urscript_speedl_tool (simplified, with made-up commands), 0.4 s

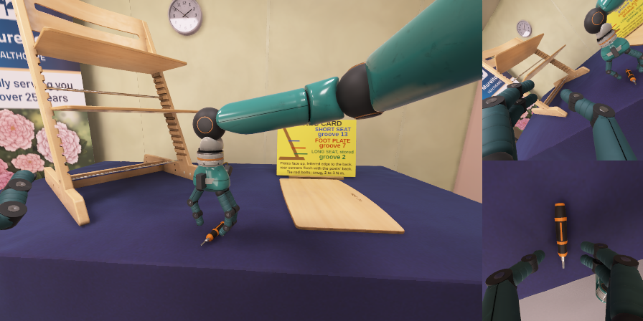R -70 245 436, -1 100 0, 90 1 -44, 54, tips 0 -36 145, 12 35 146, -12 35 146. L -257 63 218, 1 -4 100, 71 71 2, 38, tips 0 6 144, 12 -51 147, -12 -48 147. Base. Head -46 12. Camera 288, 0 20 98, 100 0 0

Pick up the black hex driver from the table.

right: speedl(in_tool([0.000, 0.000, 0.010, 0.00, 0.00, 0.00]), a=5)
right: rq_move(162)
right: set_thumb([0.000, 0.013, 0.000])
right: set_index([0.000, -0.020, 0.000])
right: set_middle([0.000, -0.019, 0.000])
left: speedl(in_tool([0.000, 0.000, 0.000, 0.00, 0.00, 0.00]), a=5)
left: rq_move(179)
left: set_thumb([0.000, 0.000, 0.000])
left: set_index([0.000, 0.000, 0.000])
left: set_middle([0.000, 0.000, 0.000])
set_base([0.000, 0.000, 0.000])
set_head([0.00, 0.00])
